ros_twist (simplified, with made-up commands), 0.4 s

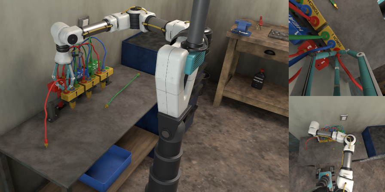R 605 -37 179, 0 -1 -100, -42 91 -1, 8, tips 0 -8 198, 10 5 199, -10 6 199. Base. Camera -289 876 929, 38 -76 -53, -87 -49 8

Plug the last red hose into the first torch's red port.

twist: {linear: {x: 0.005, y: -0.009, z: -0.009}, angular: {x: 0.00, y: 0.00, z: 0.00}}
gripper: {position: 0.013}
thumb: {thumb_x: 0.000, thumb_y: 0.000, thumb_z: 0.000}
index: {index_x: -0.002, index_y: -0.002, index_z: -0.002}
middle: {middle_x: 0.003, middle_y: -0.001, middle_z: -0.001}
cmd_vel: {linear: {x: 0.000, y: 0.000}, angular: {z: 0.000}}
